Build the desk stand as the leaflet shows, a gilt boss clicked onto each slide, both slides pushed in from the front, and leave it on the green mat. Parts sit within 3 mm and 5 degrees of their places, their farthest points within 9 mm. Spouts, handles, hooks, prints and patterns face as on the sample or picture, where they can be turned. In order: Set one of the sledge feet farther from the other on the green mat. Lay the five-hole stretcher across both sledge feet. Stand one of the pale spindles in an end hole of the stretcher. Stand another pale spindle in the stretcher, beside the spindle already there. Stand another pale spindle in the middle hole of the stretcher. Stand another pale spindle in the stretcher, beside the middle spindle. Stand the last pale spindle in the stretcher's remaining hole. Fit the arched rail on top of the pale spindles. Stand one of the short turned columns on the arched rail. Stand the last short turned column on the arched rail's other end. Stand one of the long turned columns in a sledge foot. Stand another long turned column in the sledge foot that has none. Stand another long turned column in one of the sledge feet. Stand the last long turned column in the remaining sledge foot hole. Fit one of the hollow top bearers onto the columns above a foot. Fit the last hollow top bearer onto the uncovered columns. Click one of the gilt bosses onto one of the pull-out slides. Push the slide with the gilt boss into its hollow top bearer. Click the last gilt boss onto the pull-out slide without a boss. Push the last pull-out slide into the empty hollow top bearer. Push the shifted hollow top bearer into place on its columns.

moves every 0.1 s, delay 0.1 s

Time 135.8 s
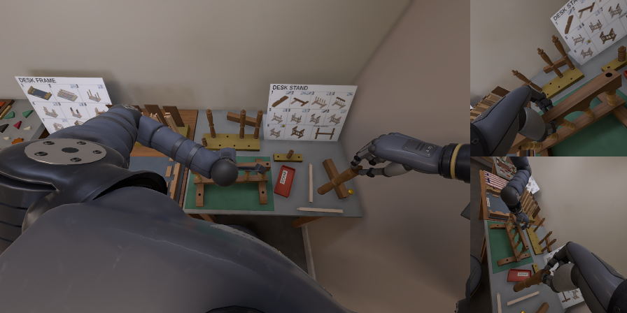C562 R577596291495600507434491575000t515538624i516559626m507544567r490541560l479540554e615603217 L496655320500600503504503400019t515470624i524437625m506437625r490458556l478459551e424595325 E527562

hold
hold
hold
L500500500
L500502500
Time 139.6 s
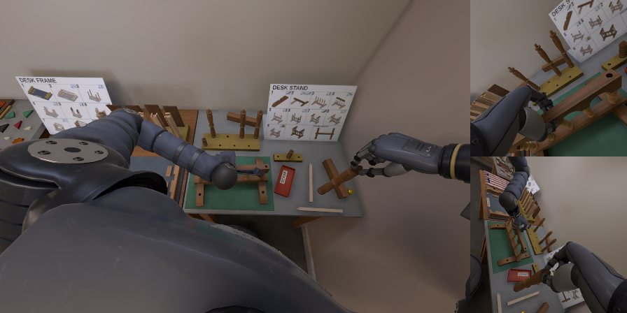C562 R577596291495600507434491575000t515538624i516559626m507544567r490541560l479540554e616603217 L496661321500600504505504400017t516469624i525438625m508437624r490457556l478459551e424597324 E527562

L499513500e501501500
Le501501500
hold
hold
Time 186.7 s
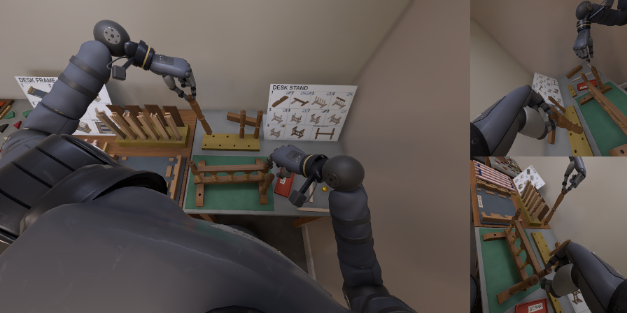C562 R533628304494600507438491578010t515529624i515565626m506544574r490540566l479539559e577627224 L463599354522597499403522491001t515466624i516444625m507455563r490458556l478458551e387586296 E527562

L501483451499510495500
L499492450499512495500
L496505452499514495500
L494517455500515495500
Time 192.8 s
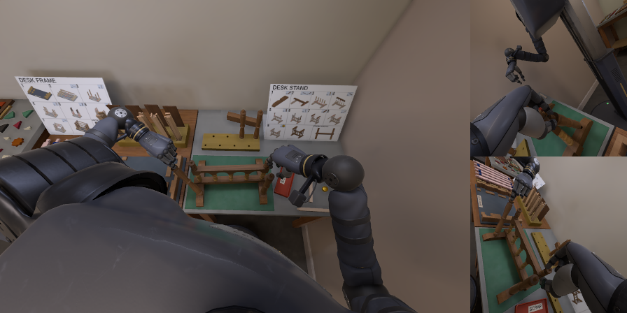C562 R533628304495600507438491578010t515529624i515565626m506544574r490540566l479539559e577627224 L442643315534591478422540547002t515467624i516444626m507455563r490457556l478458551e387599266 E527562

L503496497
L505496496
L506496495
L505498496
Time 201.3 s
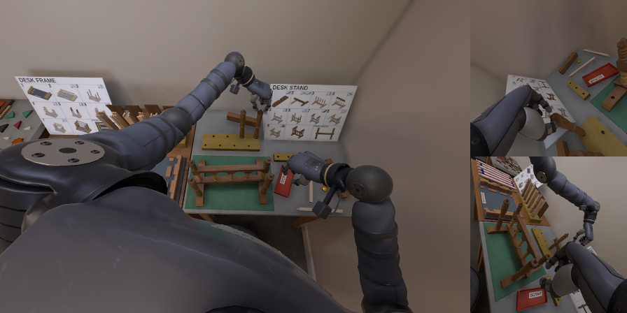C562 R544628298495600507438491578010t515529624i515565626m506544574r490540566l479539559e585625215 L528643383509600499402509519009t515470624i515435625m506457574r490460566l479461559e457600327 E527562

L500503500
hold
hold
Lt500496500i500504500
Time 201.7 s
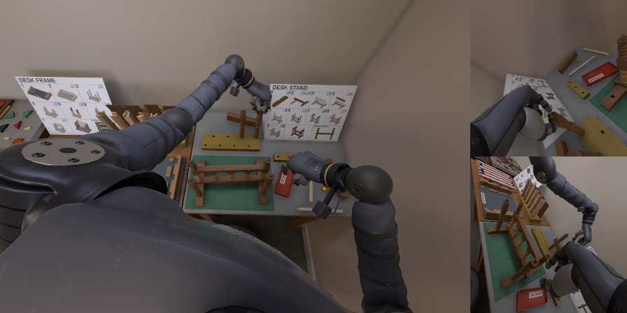C562 R544628298495600507438491578010t515529624i515565626m506544574r490540566l479539559e585625215 L528645383509600499402509519009t515470624i515435625m506457574r490460566l479461559e457601327 E527562

hold
Lt500496500i501505500
Lt500496500i501505500
Lt500496500i501505500
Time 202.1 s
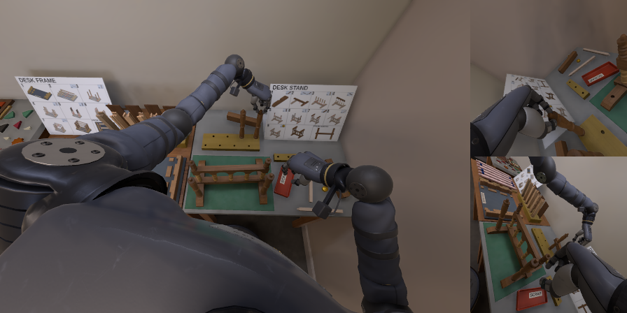C562 R544628298495600507438491578010t515529624i515565626m506544574r490540566l479539559e585625215 L528645383509600499402509519004t515467624i516439626m506457574r490460566l479461559e457601327 E527562

Lt500495500i499500500
Lt500494500
Lt500498499i500504499
Lt501496498i502510497m500500499r500500499l500500499
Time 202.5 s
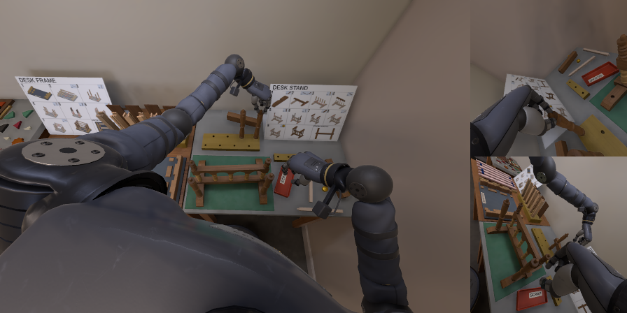C562 R544628298495600507438491578010t515529624i515565626m506544574r490540566l479539559e585625216 L528644383509600499402509519001t515463625i515439626m506456574r490460566l479461559e457601327 E527562

Lt501493497i502514496m500500497r500500497l501500497
Lt501491497i502511497
Li501509497m500500497r500500497l501499497
Lm500500497r500500497
Lm500500497r500500497l500500498
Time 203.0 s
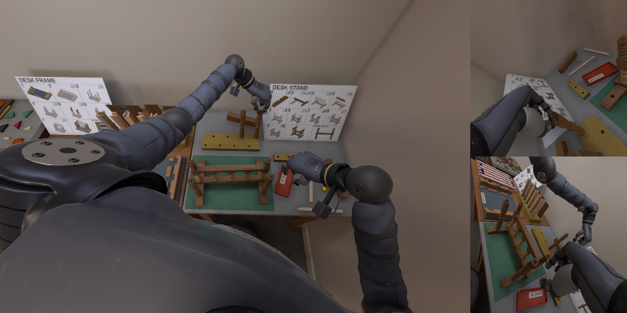C562 R544628298495600507438491578010t515529624i515565626m506544574r490540566l479539559e585625216 L528644383508600499402509519000t515464624i516443626m506456571r490460563l479461556e457601327 E527562

Lm500500497r500500497l500500498
hold
Lm500500497r500499497l500499498
hold
L499501500m500500497l500499498
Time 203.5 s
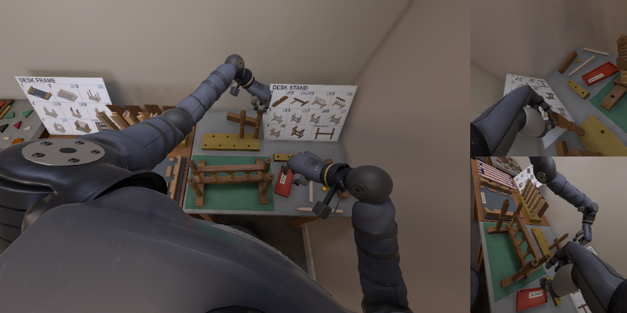C562 R544628298495600507438491578010t515529624i515565626m506544574r490540566l479539559e585625215 L528644383508600499402509519000t515464624i516443626m506456567r491460559l479460553e457601327 E527562

Lm500500497r499499498
hold
hold
L500499500m500499499r500498499
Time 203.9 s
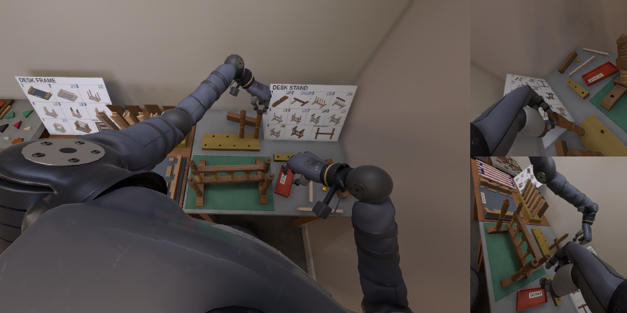C562 R544628298495600507438491578010t515529624i515565626m506544574r490540566l479539559e585625216 L528644383509600499402509519000t515464624i516442626m506456563r490459556l478459551e457601327 E527562

L500497499
L500492497500500499500
L499488494499502498500
L496486486498504496500
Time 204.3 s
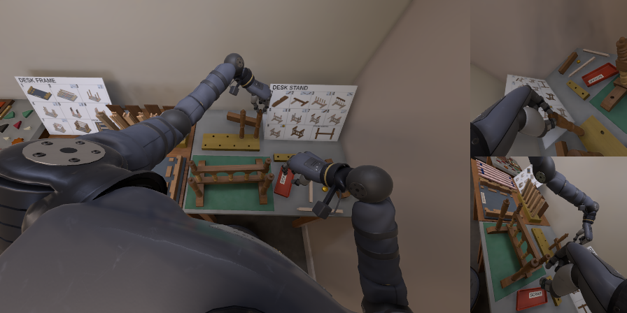C562 R544628298495600507438491578010t515529624i515565626m506544574r490540566l479539559e585625215 L527642382509600498402509519001t515464624i516442626m506455562r490457556l478459551e456601326 E527562

L493484477498506494500
L490486467497509493500
L488490460496511491500
L487495456495513489500
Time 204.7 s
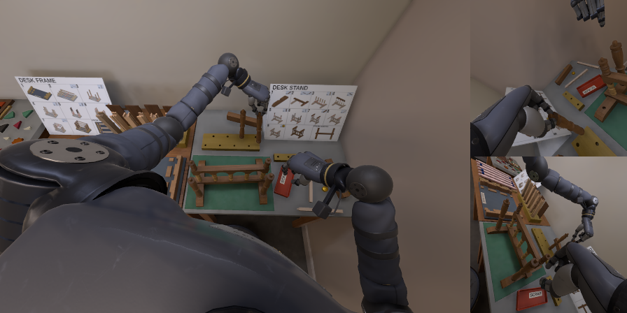C562 R544628298495600507438491578010t515529624i515565626m506544574r490540566l479539559e585625215 L524636368519598493407521531001t515464624i516443625m506455562r490457556l478459551e447607321 E527562

L487498456495513489500
L488502460495512490500
L491505466495510491500
L494507475496507494500
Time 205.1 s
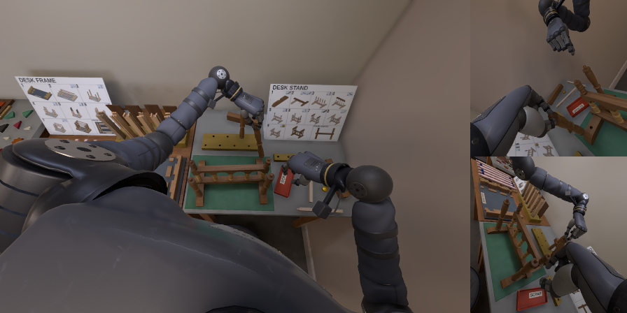C562 R544628298495600507438491578010t515529624i515565626m506544574r490540566l479539559e585625216 L520636351532593482418536544001t515464624i516443625m506455562r490457556l478459551e440613313 E527562

L496507483498505496500
L498505492499503498500
L499503497
hold
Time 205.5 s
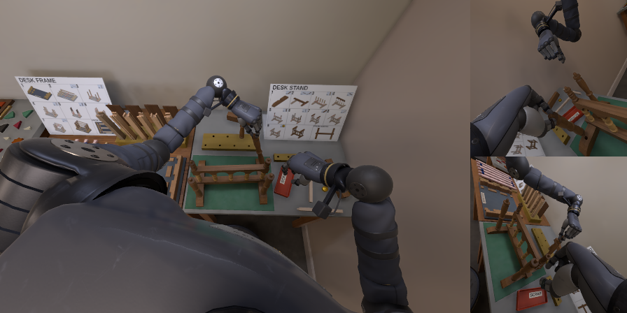C562 R544628298495600507438491578010t515529624i515565626m506544574r490540566l479539559e585625215 L519639346534592479421540547001t515464624i516443625m506455562r490457556l478459551e438615310 E527562

hold
hold
L500501500
L499503501
L497505502
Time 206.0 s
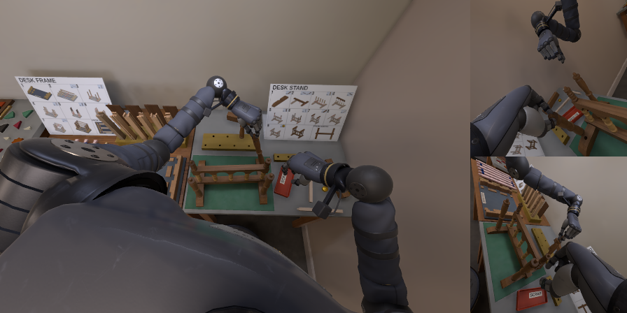C562 R544628298495600507438491578010t515529624i515565626m506544574r490540566l479539559e585625215 L519639346534592479421540547001t515464624i516443625m506455562r490457556l478459551e438615310 E527562

L495505503
L494505504
L493504504
L492503504
